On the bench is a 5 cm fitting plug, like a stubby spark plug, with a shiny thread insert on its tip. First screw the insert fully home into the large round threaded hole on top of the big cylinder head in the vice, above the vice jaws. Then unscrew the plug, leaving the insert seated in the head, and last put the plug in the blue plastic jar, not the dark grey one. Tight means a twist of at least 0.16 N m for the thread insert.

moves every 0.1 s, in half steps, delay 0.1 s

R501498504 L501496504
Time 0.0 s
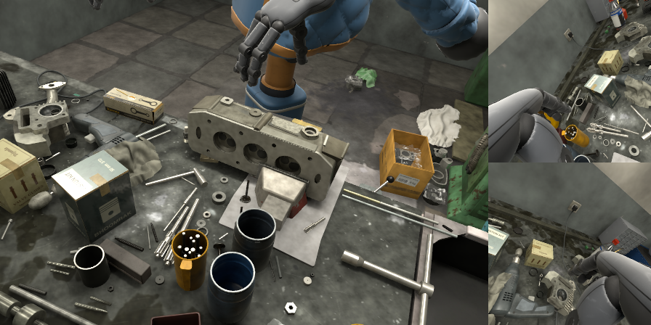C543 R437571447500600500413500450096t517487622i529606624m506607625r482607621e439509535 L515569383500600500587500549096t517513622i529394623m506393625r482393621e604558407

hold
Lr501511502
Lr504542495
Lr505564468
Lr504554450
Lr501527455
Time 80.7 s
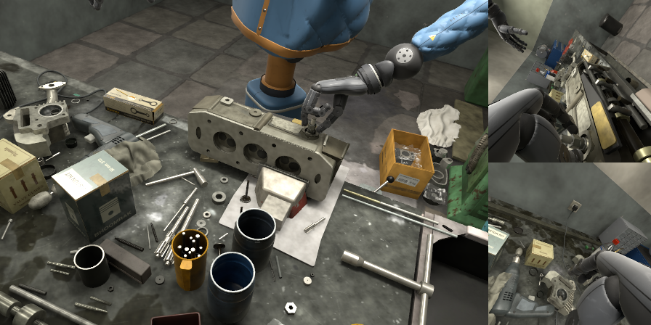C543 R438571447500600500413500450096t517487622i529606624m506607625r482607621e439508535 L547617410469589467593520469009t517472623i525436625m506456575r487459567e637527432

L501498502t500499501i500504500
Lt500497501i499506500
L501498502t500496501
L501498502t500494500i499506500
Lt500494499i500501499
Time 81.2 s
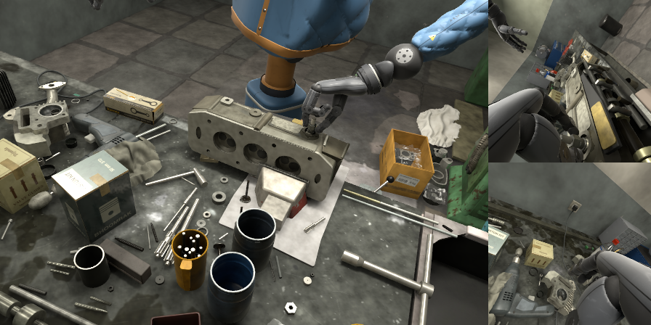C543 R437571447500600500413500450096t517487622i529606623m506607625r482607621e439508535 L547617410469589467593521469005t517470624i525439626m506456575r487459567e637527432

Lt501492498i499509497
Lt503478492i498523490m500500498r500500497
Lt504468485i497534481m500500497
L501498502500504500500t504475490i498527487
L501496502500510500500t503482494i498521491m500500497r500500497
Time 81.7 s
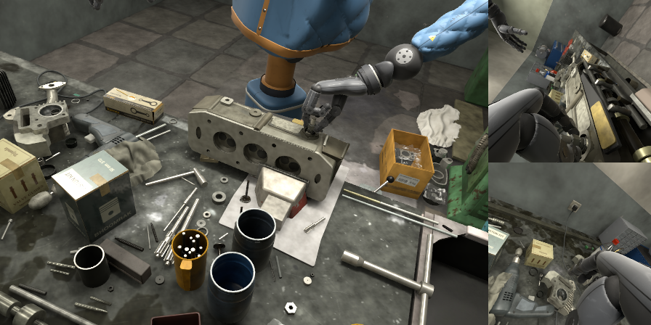C543 R437571447500600500413500450096t517487622i529606623m506607625r482607621e439508535 L547617410469589467593520469001t516466623i525441625m506456573r487459565e637527432

L501496502498520501500t505479492i498524489m500500497r500500497
L500496500498530501500t505475489i498528486m500500497
L502496499500538500500t505471487i498531483m500500497r500500497
L502498499500548500500t504468484i497534480m500500497e464484451
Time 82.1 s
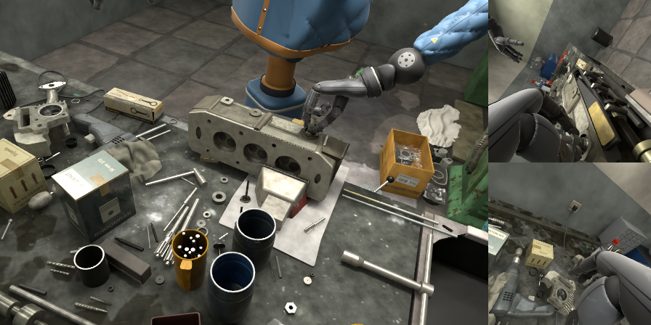C543 R438571447500600500413500450096t517487622i529606623m506607625r482607621e439508535 L547617410465589472587521456001t517466623i525441625m506456569r487459561e634524427

L500496500500558500500t504465483i497537477m500500497r500499497
L500496500499566498500m500500497r500499497
L499496498499578498500m500500497
L497496499500590500500m500499498r500499498
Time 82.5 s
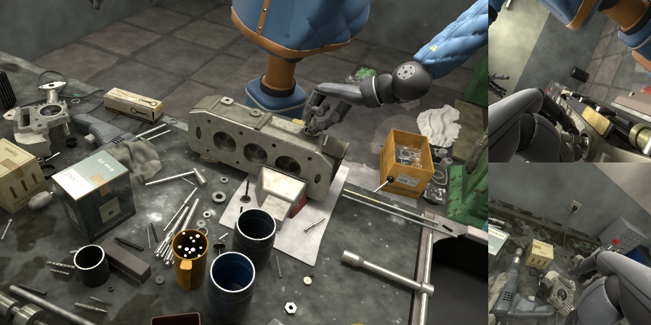C543 R438571447500600500413500450096t517487622i529606623m506607625r482607621e439508535 L546617410456589489561520424001t518466623i525441625m506456566r487458558e625521415

L497496497500596500500
L495496497500596500500
L496496499500596500500
L496496499498596501500
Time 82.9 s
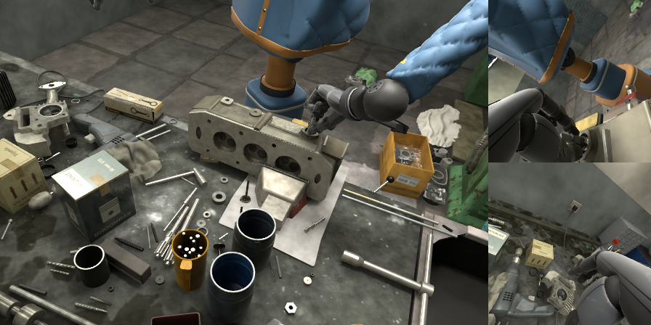C543 R437571447500600500413500450096t517487622i529606623m506607625r482607621e439508535 L546617410459589520497521402001t518465623i525440625m506455564r486458556e609527402

L494496500498596501500e411530460
L494496502500596500500
L492496503498598501500
L492496503498598501500
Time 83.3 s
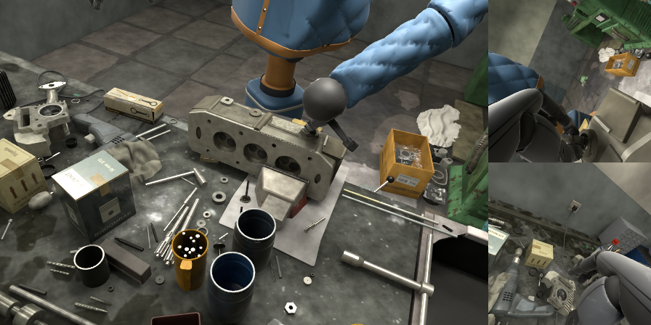C543 R437571447500600500413500450096t517487622i529606623m506607625r482607621e439508535 L546617410482589542433521429001t518465623i525440625m506455564r486458556e591533394

L493496504500596500500
L494496506500596500500
L494496506498598501500
L494496508499598503500
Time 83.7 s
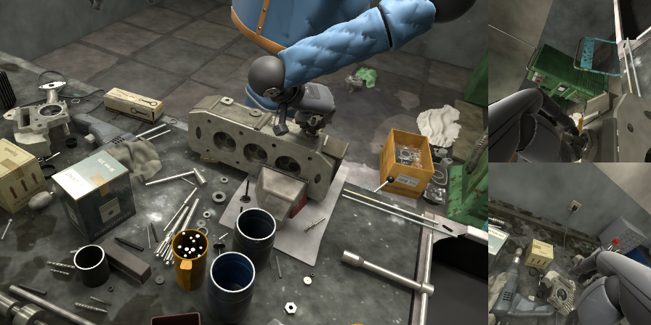C543 R437571447500600500413500450096t517487622i529606623m506607625r482607621e439508535 L546617411515589543403521491001t518465623i525440625m506455564r486458556e576537392

L496496508501598502500e453504499
L496496508500592500500e451490498
L496496508500568500500
L497496505501542502500
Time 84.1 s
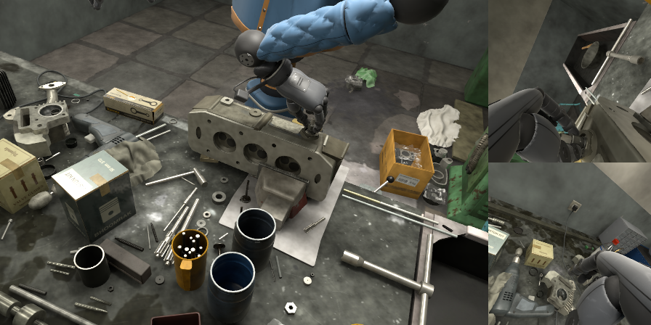C543 R438571447500600500413500450096t517487622i529606623m506607625r482607621e439508535 L546618411540589522421521557001t517465623i525440625m506455564r486458556e565537391

L497494505501520502500
hold
hold
L499496504500500500500
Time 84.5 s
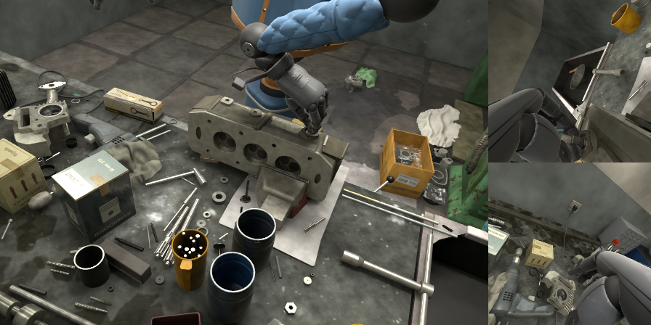C543 R438571447500600500413500450096t517487622i529606624m506607625r482607621e439508535 L546618411543589515432521571001t517465623i525440625m506455564r486458556e563537391

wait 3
Lt503471487i497533482
Lt501487496i499515495
L499496503501498504500t500501500i500499500
L499496503501492504500t500501500
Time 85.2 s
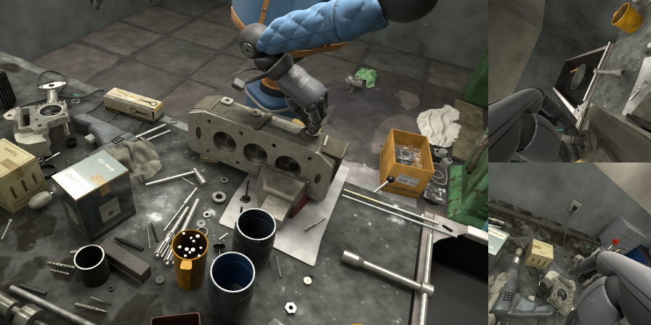C543 R437571447500600500413500450096t517487622i529606623m506607625r482607621e439508535 L546618411543589515432522570002t517466623i525440626m506455564r486458556e563538391

L499496503501482502500t500502500i500499500
L501496502502470499500t500502500i500499500
L503496501502444499500t500504500i500497499m500500501r500500501
L504498501500418500500t500504500m500501505r500501505
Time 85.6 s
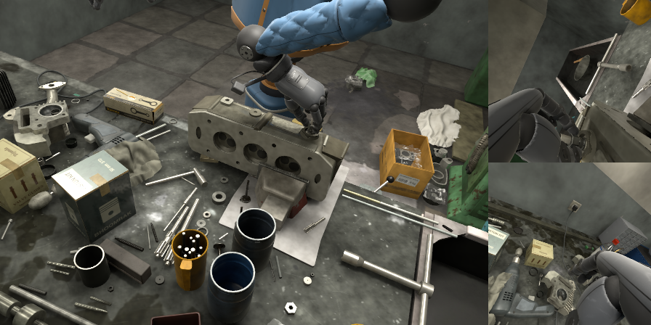C543 R437571447500600500413500450096t517487622i529606623m506607625r482607621e439508535 L546617411540589521423520560005t516467623i525437626m506455564r486458556e565537391

L506498498500410500500i500498498m500502507
L506496498500408500500i500500499m500501508r500501505
L506496498500408500500m500500506r500501505
L506498500500408500500r500501505
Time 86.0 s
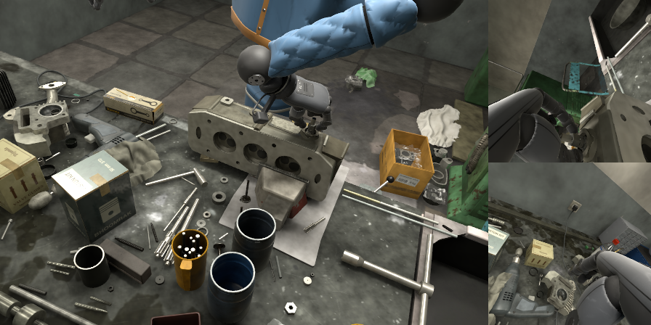C543 R438571447500600500413500450096t517487622i529606624m506607625r482607621e439508535 L546617410518589541402521499009t516471623i525435624m506457570r487459561e574536391

L505498503499408503500m500500502r500501504
L505496503499410503500
L507496502500410500500m500500501
L508496504500408500500
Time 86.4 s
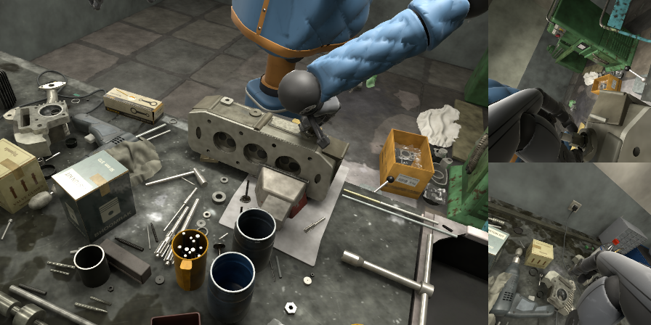C543 R438571447500600500413500450096t517487622i529606623m506607625r482607621e439508535 L545617410487589543427520435009t516471623i525435624m506457574r487460566e589534394

L508496506501408502500i500501501
L506496506501410502500
Re501500497 L504498507500410500500e579474545
L505498509501410502500
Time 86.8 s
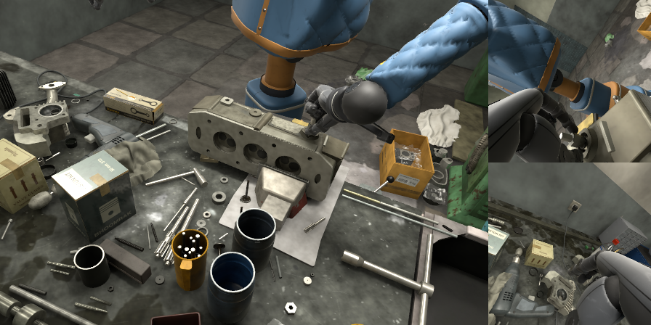C543 R438571447500600500413500450096t517487622i529606624m506607625r482607621e439508535 L546617410462589524487520403009t516471623i525435625m506456575r487460566e607528401

L504496511499410503500
L504498511500408500500
L502496512501408502500i500501499e568492570
L502496512499414503500i500500499
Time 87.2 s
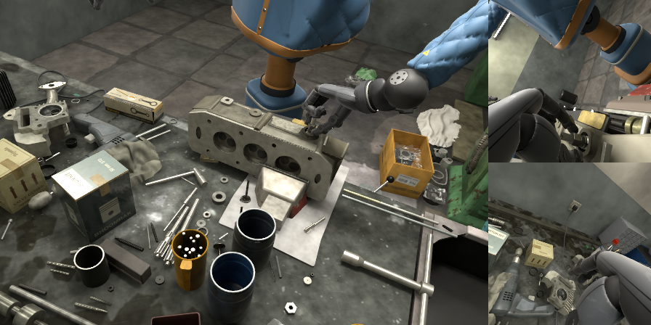C543 R438571447500600500413500450096t517487622i529606623m506607625r482607621e439508535 L546617409456590493555520419009t516471623i525435625m506456575r487460566e623522414

L499496511499438503500
L499498509500464500500
L497498505500484500500
hold
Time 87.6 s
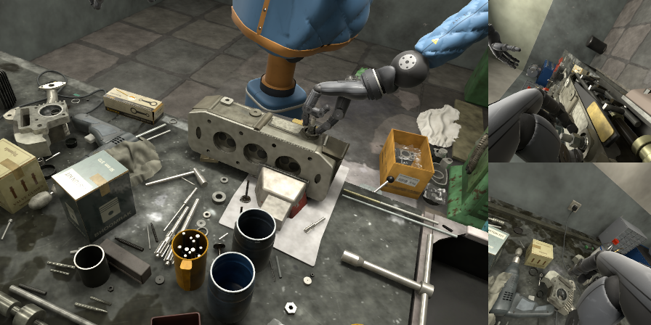C543 R438571447500600500413500450096t517487622i529606623m506607625r482607621e439508535 L547617410464589473586520452009t516471623i525435625m506456575r487460566e634523426

L499496504
hold
hold
hold
Lt501496500i500503500
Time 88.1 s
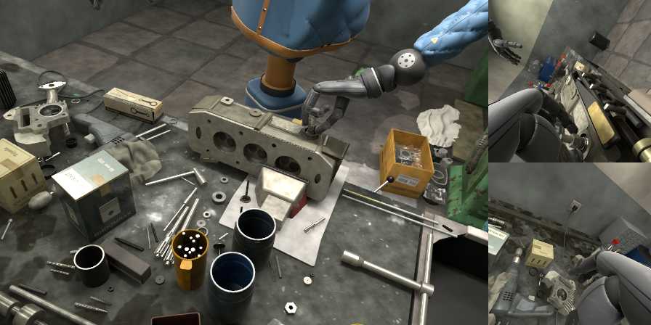C543 R438571447500600500413500450096t517487622i529606623m506607625r482607621e439508535 L547617410465589472587520456009t516471623i525435625m506456575r487460566e634524427

hold
L499498504i500503500
Lt500497500i500504500
Lt500502500
Li500504500
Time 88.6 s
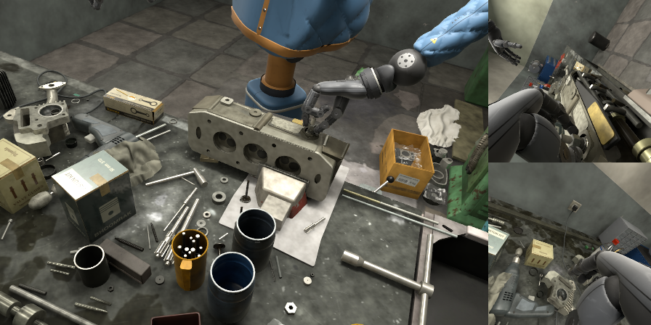C543 R437571447500600500413500450096t517487622i529606624m506607625r482607621e439508535 L547617410465589472587520456004t517468623i525439625m506456575r487460566e634524427

Lt501487496i499511496m500500499r500500499
L503498501498502501500t503474490i498523489m500500497r500500497
L503498501498504501500t503476492i499521490
L501496502500508500500t503484495i499515493m500500497r500500497
L501496502500518500500t503481494i498519492m500500497r500500497
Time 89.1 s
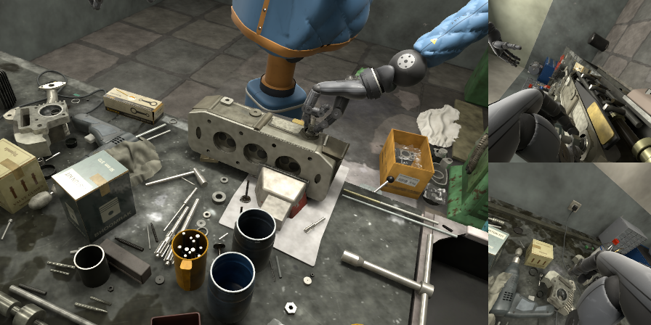C543 R437571447500600500413500450096t517487622i529606623m506607625r482607621e439508535 L546618410464589472587520454001t516466623i525441624m506456572r487460564e634524427

L502496499500530500500t504477491i498522489m500500497
L502496499500540500500t504473489i498526487m500500497r500500497
L500496500500548500500t504471487i498530484m500500497r500500497
L500496500500558500500t504468485i497533481m500500497
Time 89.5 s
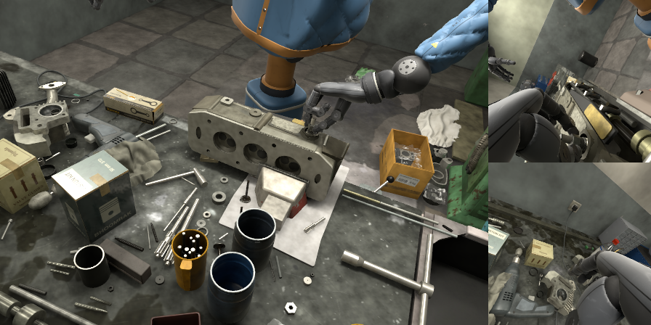C543 R437571447500600500413500450096t517487622i529606623m506607625r482607621e439508535 L546618410459589481575521437001t517466623i525441625m506456569r487460561e629522420

L500496500500566500500t503466484i497535479m500500497r500499498e451508449
L497498499500574500500t503467484m500500497r500499498
L497498499500582500500
L496496499500586500500
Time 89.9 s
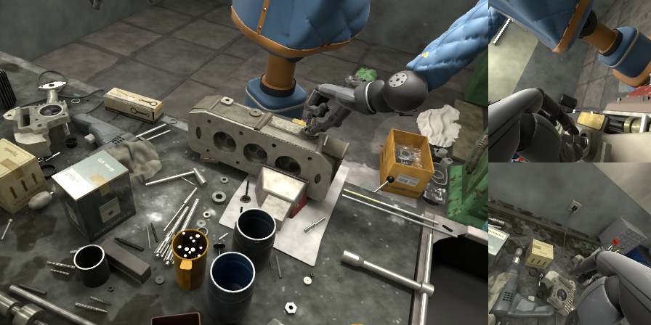C543 R437571447500600500413500450096t517487622i529606623m506607625r482607621e439508535 L546617410455589502536521409001t518465623i525440625m506456565r487459558e619523409

L496496499499586498500i497534480m500499499r500499499
L494496502498586501500
L494496502498586501500
L494496502500586500500
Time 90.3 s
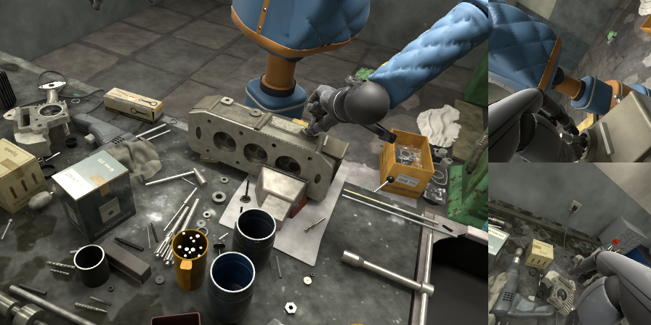C543 R437571447500600500413500450096t517487622i529606624m506607625r482607621e439508535 L546617410465589529474520406001t519465623i525440625m506455564r487458557e603529399

L494496502500586500500
L493496504500588500500
L493496504498588501500t502468484r500499500e424512481
L494496506498586501500
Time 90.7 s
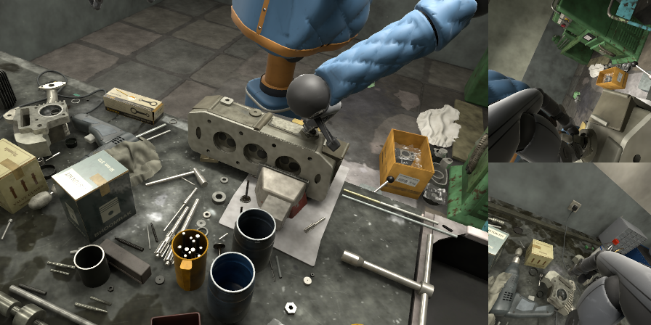C543 R437571447500600500413500450096t517487622i529606623m506607625r482607621e439508535 L546618410490589544422521441001t519465623i525440625m506455564r487458556e587535394

L494496506500586500500
L496496506500588500500
L496496508500588500500
L496496508500586500500
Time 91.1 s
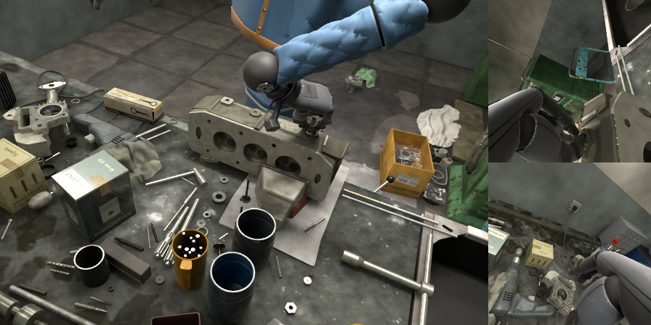C543 R437571447500600500413500450096t517487622i529606623m506607625r482607621e439508535 L546618411519589541402521500001t518464622i525439625m506455564r486457556e574537391

L496496508501582502500e460500499
L498496507501562502500t501469485
L497496505500538500500
L497494505500520500500
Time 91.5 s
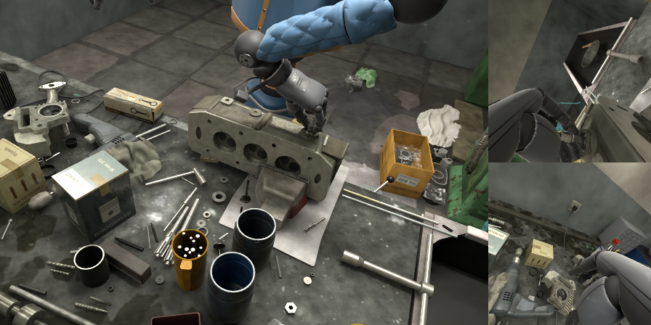C543 R438571447500600500413500450096t517487622i529606623m506607625r482607621e439508535 L546618411538589525418521553001t518464622i525439625m506455564r486457556e566538391

L499494504
Lt503469485i497536479
hold
Lt502476490i497529485
L499494504501500502500t500492497i499510496
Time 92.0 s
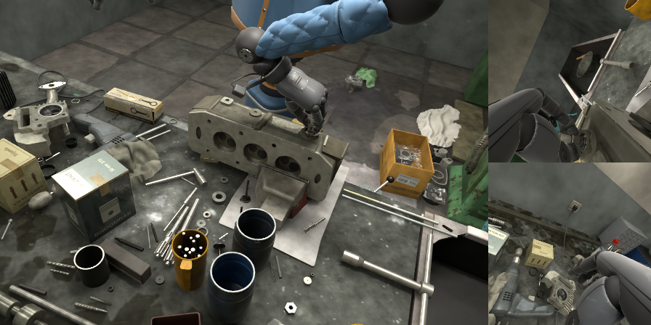C543 R438571447500600500413500450096t517487622i529606623m506607625r482607621e439508535 L546618411541589521423521560001t516464622i525439625m506455564r486457556e565538391

L499496504501498502500t500501500i500499500
L499496504501496502500t500501500i500499500
L501496502501492502500t500502500i500499500
L501496502500482500500t500502500i500499500
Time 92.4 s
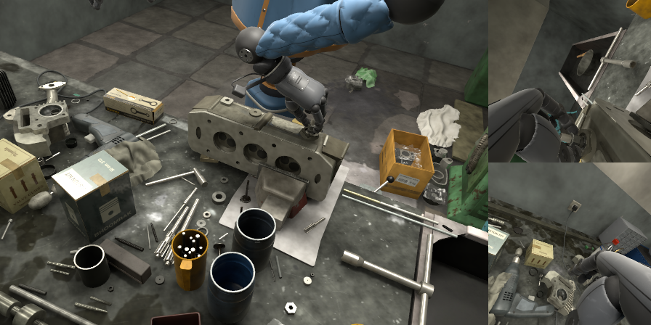C543 R437571447500600500413500450096t517487622i529606624m506607625r482607621e439508535 L546618411539589522421520558004t516466622i525436625m506455564r486457556e565538391

L501496502500468500500t500503500i500498500
L504498501500442500500i500498499
L506498498500418500500i500499499
L506498498500408500500t500502500i500501499m500501503r500501502
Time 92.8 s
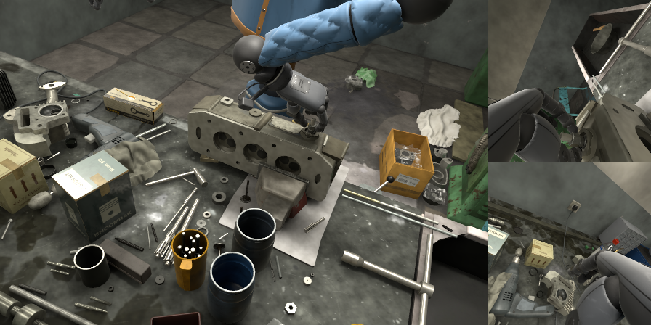C543 R437571447500600500413500450096t517487622i529606623m506607625r482607621e439508535 L546618411529589534406521527008t516469622i525434625m506455564r486457556e568538391

L506496498500406500500t500502501i500501500m500500506r500501505
L506496500500408500500m500500506r500501505
L505496503500408500500m500500506r500501505
L507496502500408500500t501501500m500501505r500501504
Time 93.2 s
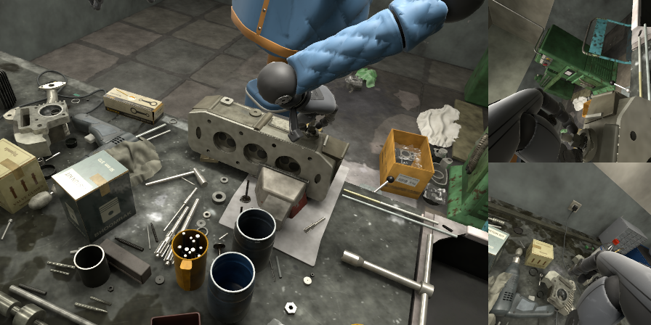C543 R438571447500600500413500450096t517487622i529606623m506607625r482607621e439508535 L546618410499589545412521458009t516471623i525435625m506456569r487458561e581536392

L507496502499408503500r500501504
L508498504499408503500m500500503r500501503
L506498506500408500500
L506496506500408500500r500500501
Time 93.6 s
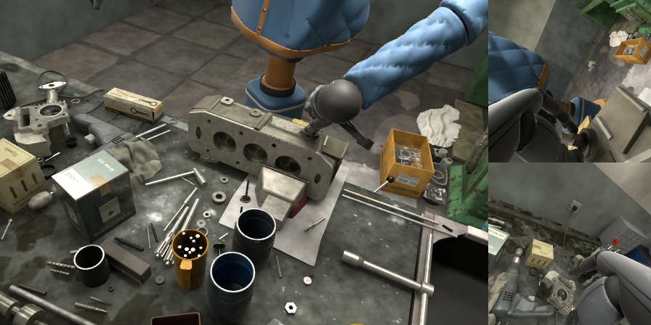C543 R438571447500600500413500450096t517487622i529606624m506607625r482607621e439508535 L546618410470589533462520410010t517472623i525435625m506456574r487460565e598532397

Re501500497 L506496506501412502500r500500501e576470544
L504496507501436502500
L503498508501464502500
L502498506500484500500
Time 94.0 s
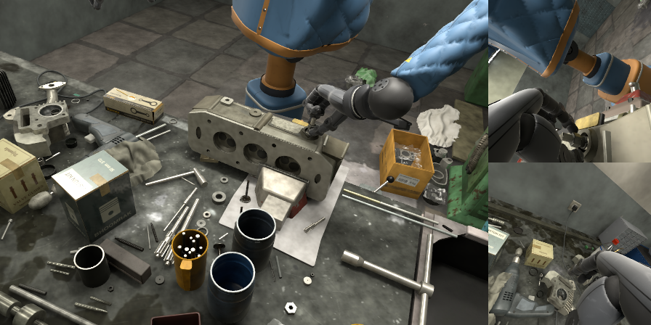C543 R438571447500600500413500450096t517487622i529606624m506607625r482607621e439508535 L546617409457589511517520404010t517472623i525435625m506456575r487460566e613525405

hold
hold
hold
hold
hold
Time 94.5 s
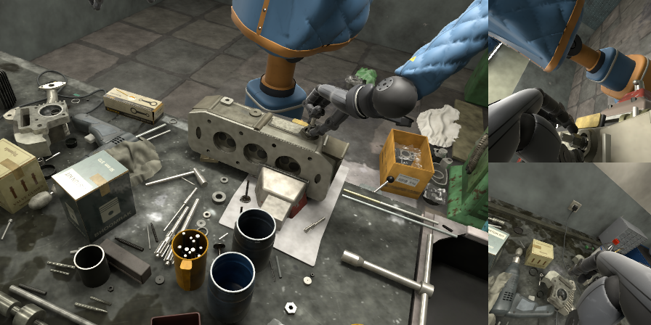C543 R438571447500600500413500450096t517487622i529606623m506607625r482607621e439508535 L546617410456589510521520404010t517472623i525435625m506456575r487460567e615524406

L499498504
hold
hold
hold
Lt500497500i500504500
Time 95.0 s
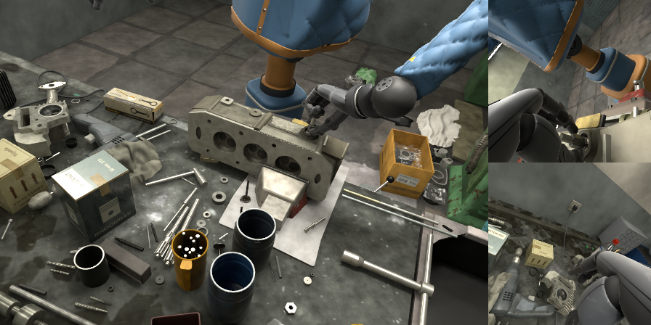C543 R437571447500600500413500450096t517487622i529606623m506607625r482607621e439508535 L546618410456589510520520404010t517472623i525435625m506456575r487460567e615525406

hold
Lt500497500i500504500
Lt500497500i500505500
Lt500497500i500501500
hold
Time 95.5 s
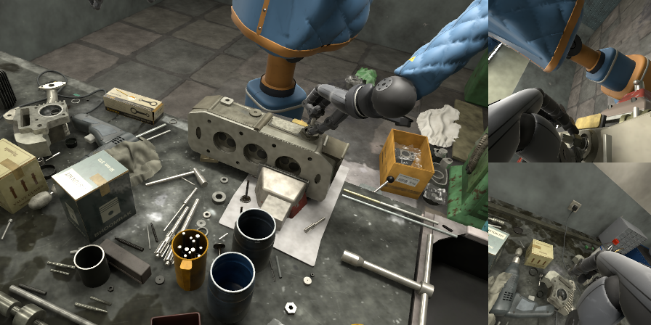C543 R437571447500600500413500450096t517487622i529606623m506607625r482607621e439508535 L546618410456589510520521404005t517469623i525439625m506456575r487460567e615525406

Lt501489497i499513495m500500499r500500499
Lt503476490i498527487m500500497r500500497
L501498502498504501500t503473488i497529485
L501496502498510501500t503477491i498525488m500500497r500500497
L500496500500518500500t504475490i498527486m500500497r500500497
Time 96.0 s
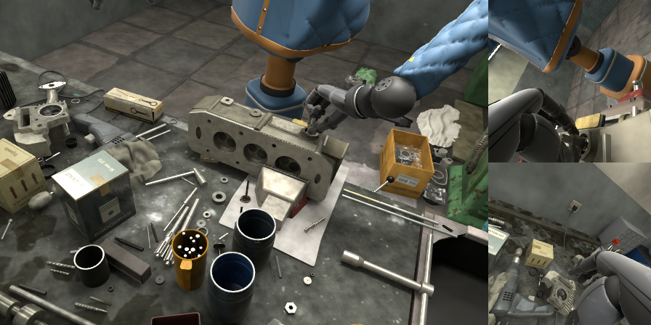C543 R437571447500600500413500450096t517487622i529606623m506607625r482607621e439508535 L546618410456589510518520404000t516465622i525441624m506456572r487460564e615525406

L498496501500528500500t505472488i497531484m500500497r500500497
L498496501500540500500t505469485i497534481m500500497r500500497
L498496501500548500500t505467484i497535479m500500497r500500497
L498496501500558500500m500500497
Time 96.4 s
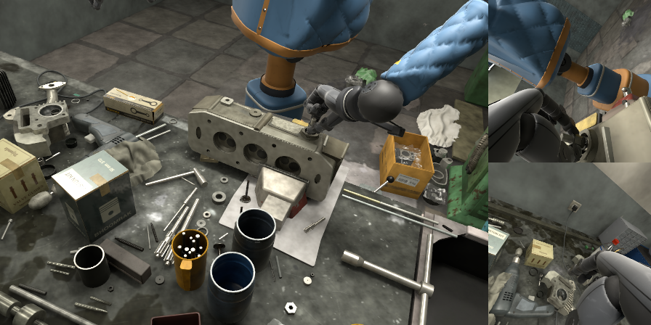C543 R437571447500600500413500450096t517487622i529606623m506607625r482607621e439508535 L546618410460589521494521402000t517465622i525440625m506456568r487460560e609527403

L496498501500566500500t504468484i497536478m500500497r500499497
L496498501500574500500
L497496503498580501500m500499498
L495496504498582501500
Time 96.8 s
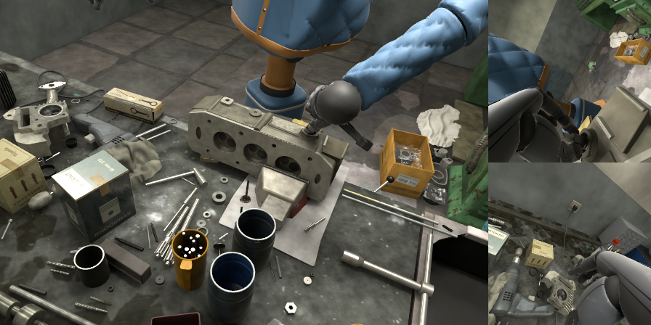C543 R437571447500600500413500450096t517487622i529606623m506607625r482607621e439508535 L546618410475589538447521418000t518465622i525440625m506456565r487459557e597532397

L495498504500584500500t503468484m500499498r500498499e423516479
L495498504500584500500
L495496504497582499500
L496496506498582501500
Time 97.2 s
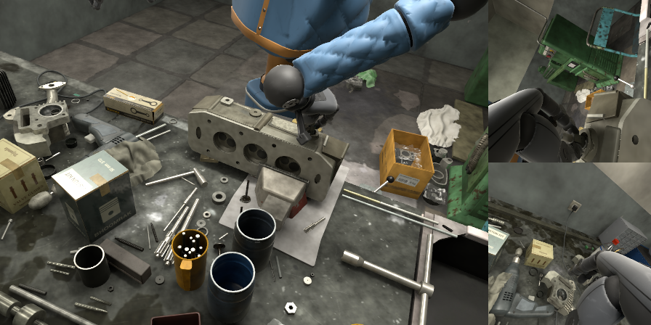C543 R437571447500600500413500450096t517487622i529606623m506607625r482607621e439508535 L546618411503589545408520465001t519465622i525440625m506455563r486457556e582535392

L496498506500582500500
L496496506500582500500
L496496506498584501500e457504498
L496496508498584501500
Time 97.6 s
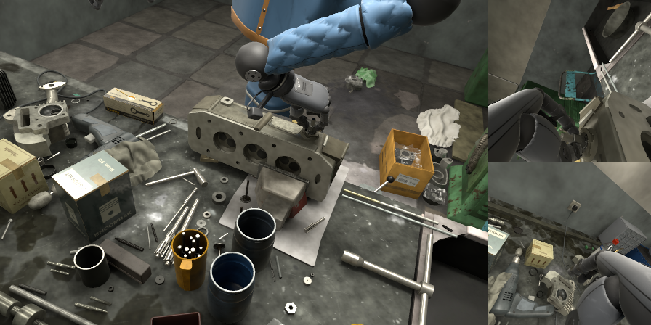C543 R437571447500600500413500450096t517487622i529606624m506607625r482607621e439508535 L546618411529589535405521525001t518465622i525440625m506455563r486457556e571538391

L496496508500578500500e457488498
L498496507501560502500
L497496505501538502500t503469485
L497496505501518502500
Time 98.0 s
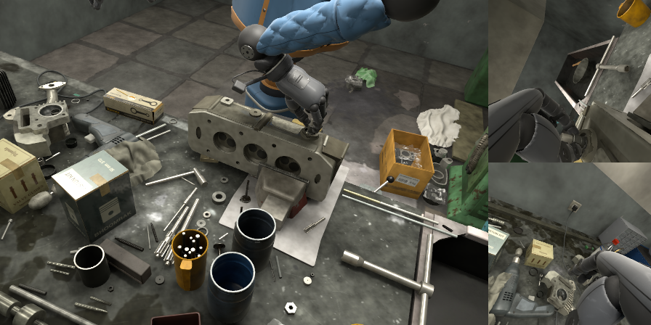C543 R437571447500600500413500450096t517487622i529606624m506607625r482607621e439508535 L546618411542589517430521568001t518465622i525439625m506455563r486457556e564537391

hold
L497496503
hold
L501496504500500500500
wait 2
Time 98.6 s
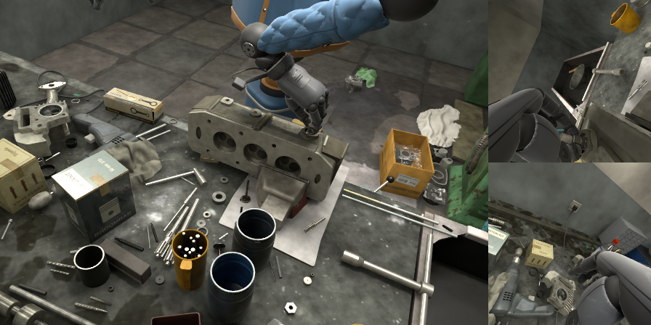C543 R438571447500600500413500450096t517487622i529606623m506607625r482607621e439508535 L546618411543589515433521571001t517465622i525440625m506455563r486457556e563537391

hold
L501496504500500500500
hold
hold
hold
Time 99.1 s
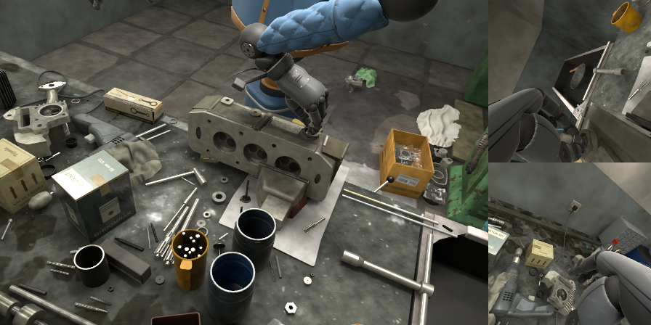C543 R437571447500600500413500450096t517487622i529606623m506607625r482607621e439508535 L546618411543589515432521570001t517465622i525440625m506455563r486457556e563537391

Lt503471486i497535479
L499496503t501485495i499518493
L497496503501502502500t500501500i500500501
L497496503501498502500i500499500
L499496503501492502500t500502500i500499500
L499498503500482500500t500502500i500499499
L501498502500470500500t500503500i500498499
